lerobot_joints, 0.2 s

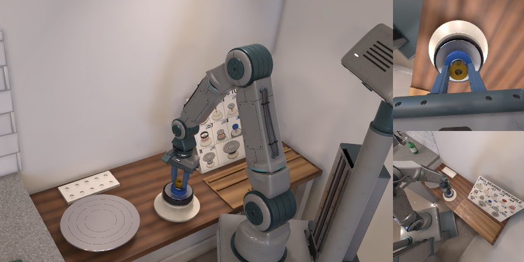R joints 52 20 5 132 -4 28 -105, 304 -273 116, 0 -1 -100, 87 -50 1, 32. Torso joints 536. Base. Camera 326 865 1060, -4 -84 -54, -99 -2 10
{"j1.pos": 52.4, "j2.pos": 20.1, "j3.pos": 4.7, "j4.pos": 131.7, "j5.pos": -3.7, "j6.pos": 27.9, "j7.pos": -104.8, "grip.pos": 29, "t1.pos": 536.1, "forward.pos": 0.0, "left.pos": 0.0, "turn_left.pos": 0.0}

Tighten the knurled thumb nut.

{"j1.pos": 46.0, "j2.pos": 20.0, "j3.pos": -2.9, "j4.pos": 132.0, "j5.pos": 1.8, "j6.pos": 27.3, "j7.pos": -80.4, "grip.pos": 22, "t1.pos": 536.1, "forward.pos": 0.0, "left.pos": 0.0, "turn_left.pos": 0.0}
